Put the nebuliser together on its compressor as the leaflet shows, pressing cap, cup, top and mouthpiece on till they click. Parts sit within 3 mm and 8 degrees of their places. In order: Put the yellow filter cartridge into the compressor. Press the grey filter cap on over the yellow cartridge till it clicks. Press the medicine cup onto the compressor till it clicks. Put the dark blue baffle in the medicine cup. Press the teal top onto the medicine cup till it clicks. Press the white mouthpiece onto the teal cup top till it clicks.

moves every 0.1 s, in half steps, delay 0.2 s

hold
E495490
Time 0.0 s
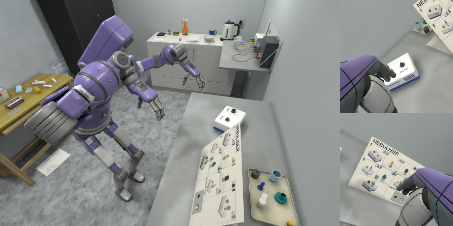C542 R475614384500600500588500452096t515488623i521606624m504606625r487607622e416580331 L529640470500600500412500548096t515512623i521394624m504394625r487393622e472628538

E483467
E470440
E463427
E468437
hold
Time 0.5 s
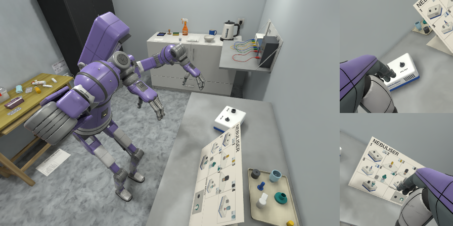C542 R475614384500600500588500452096t515488623i521606624m504606625r487607622e416580331 L529640470500600500412500548096t515512623i521394624m504394625r487393622e472628538

hold
hold
hold
hold
hold
hold
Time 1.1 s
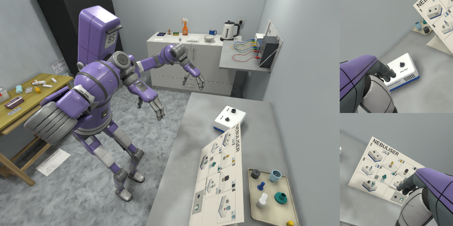C542 R475614384500600500588500452096t515488623i521606624m504606625r487607622e416580331 L529640470500600500412500548096t515512623i521394624m504394625r487393622e472628538

R500494500e508506499 L500494500
R498478501e518510498 L500478500e497474503
R498462501499500498500e523502500 L500460500499500498500e494450506
R498450501e520490502 L500450500e491432510
R500450500e516484505 L498450501e489428510
R503460501e512482504 L500458500e488430508
R502480499501500502500e510492503 L502478499e490448508
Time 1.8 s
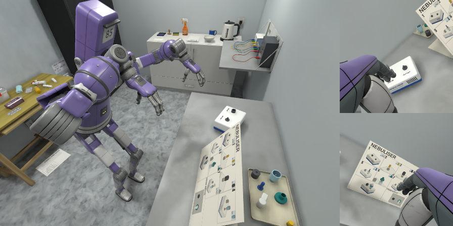C542 R475606384501600500588499452096t515488623i521606624m504606625r487607622e420579331 L528632470501600500412501548096t515512623i521394624m504394625r487393622e470615539

R502496499e509506501 L502496499501500502500e493474504
R502504499
hold
hold
hold
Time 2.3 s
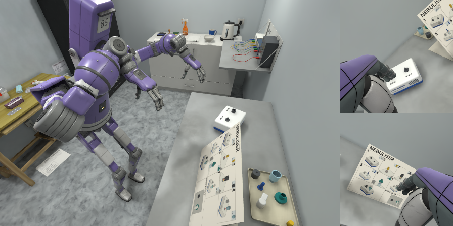C542 R475602384500600500588500452096t515488623i521606624m504606625r487607622e422579332 L529628470500600500412500548096t515512623i521394624m504394625r487393622e469607540

E496500
R500500500 E478502
E450506
E416510
E385513
E361515
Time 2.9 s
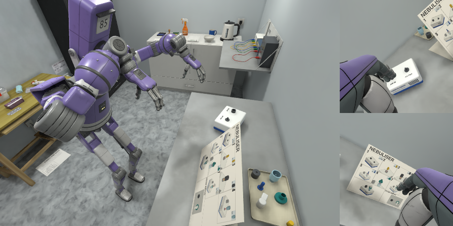C542 R475602384500600500588500452096t515488623i521606624m504606625r487607622e422579332 L528628470500600500412500548096t515512623i521394624m504394625r487393622e469607540

E348517
E346517
E354516
E375514
E405510
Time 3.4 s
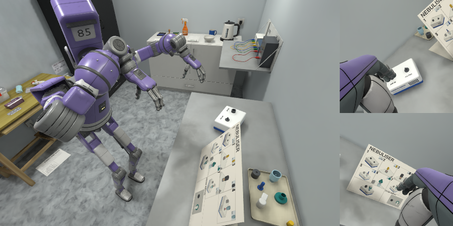C542 R475602384500600500588500452096t515488623i521606624m504606625r487607622e422579332 L528628470500600500412500548096t515512623i521394624m504394625r487393622e469607540

E441507
hold
hold
hold
hold
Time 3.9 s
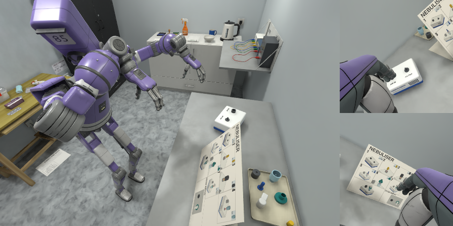C542 R475602384500600500588500452096t515488623i521606624m504606625r487607622e422579332 L528628470500600500412500548096t515512623i521394624m504394625r487393622e469607540

hold
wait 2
B500499503
B501497508
B502495514
L500500498 B503493521
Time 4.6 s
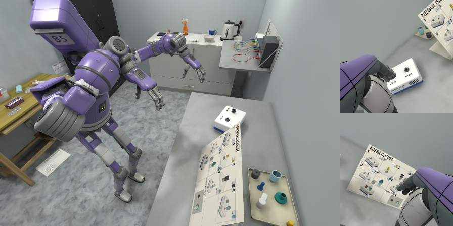C542 R475602384500600500588500453096t515488623i521606624m504606625r487607622e423579332 L528628471500600500412500547096t515512623i521394624m504394625r487393622e468607541

B503491527
B504489533
B505486540
B506484546
B507483551
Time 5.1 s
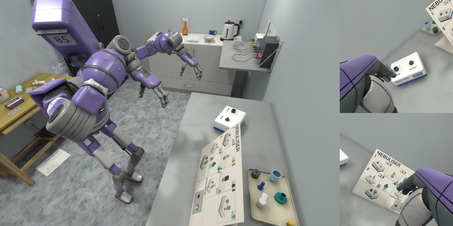C542 R480602388500600500593500462096t515488623i521606624m504606625r487607622e433579331 L524628480500600500407500538096t515512623i521394624m504394625r487393622e456607543

B507482556
B508480560
B509478565
B510476570
B510475574
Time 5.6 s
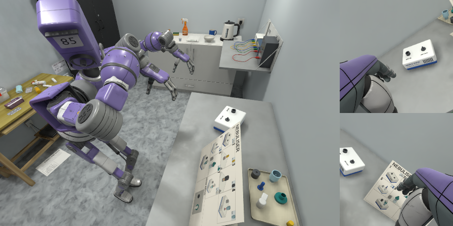C542 R488602398500600500598500482096t515488623i521606624m504606625r487607622e454579332 L512628497500600500402500518096t515512623i521394624m504394625r487393622e433607545

B510474578
B511473581
B512473582
B512472585
B512471587
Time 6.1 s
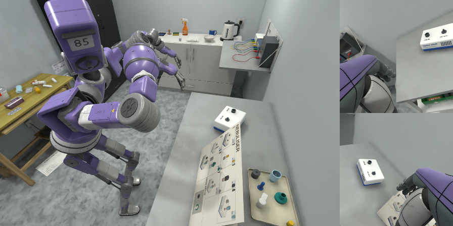C542 R496602413500600500599500510096t515488623i521606624m504606625r487607622e482579340 L491628515500600500401500490096t515512623i521394624m504394625r487393622e402607539

B513470590
B513471588
B512471589
B512471589
B512471588
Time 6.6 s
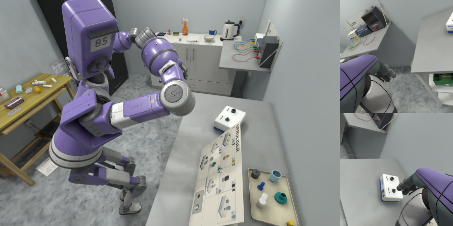C542 R499602433500600500591500541096t515488623i521606624m504606625r487607622e509579359 L462628527500600500409500459096t515512623i521394624m504394625r487393622e370607522

B513471587
B512471586
B512471586
B511473582
B511474578
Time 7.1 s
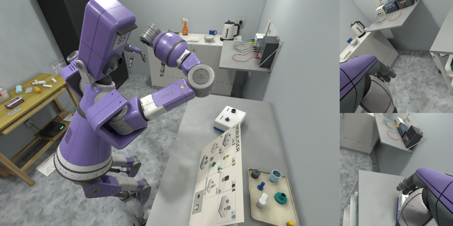C542 R496602452500600500574500568096t515488623i521606624m504606625r487607622e528579384 L431628530500600500426500432096t515512623i521394624m504394625r487393622e346607496

B511475576
B510476572
B509477567
B508479563
B508480559
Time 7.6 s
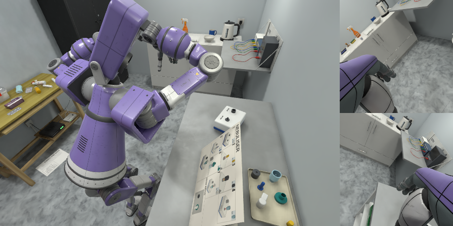C542 R489602466500600500553500585096t515488623i521606624m504606625r487607622e537579410 L406628525500600500447500415096t515512623i521394624m504394625r487393622e332607469

B507482554
B506484548
B505486542
B504488536
B504490531
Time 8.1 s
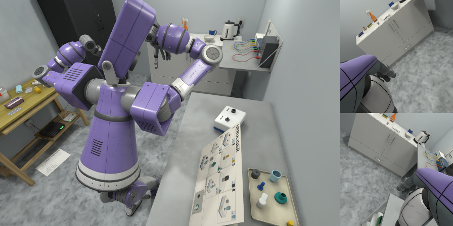C542 R482602475500600500536500593096t515488623i521606624m504606625r487607622e540579429 L389628517500600500464500407096t515512623i521394624m504394625r487393622e327607449

B503492524
B502494518
B501496511
hold
hold
